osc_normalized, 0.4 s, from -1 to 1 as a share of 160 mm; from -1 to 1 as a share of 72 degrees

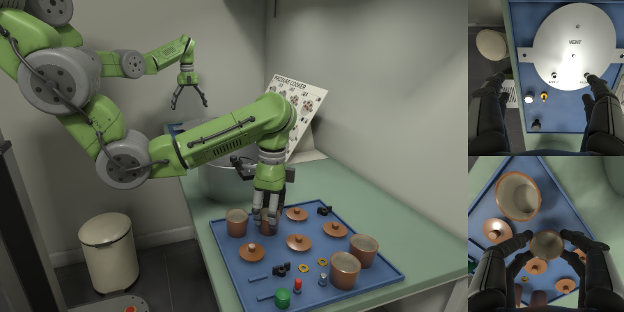R 555 -238 49, 0 -1 -100, 63 78 0, 42, tips 18 -28 147, 18 30 147, -18 28 147, -18 -26 147. L 503 531 146, 0 0 -100, 100 -2 0, 126, tips 18 74 146, 18 -74 147, -18 -73 147, -18 74 147. Base. Camera 298 -759 465, 28 87 -41, 95 -31 -1

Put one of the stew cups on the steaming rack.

[0.001, -0.003, 0.058, 0.000, 0.000, 0.000, 0.62, 0.000, 0.062, -0.026, 0.000, -0.097, -0.036, 0.000, -0.099, -0.037, 0.000, 0.095, -0.038, 0.000, 0.000, 0.000, 0.000, 0.000, 0.000, -1.00, 0.000, 0.000, 0.000, 0.000, 0.000, 0.000, 0.000, 0.000, 0.000, 0.000, 0.000, 0.000, 0.000, 0.000, 0.000]
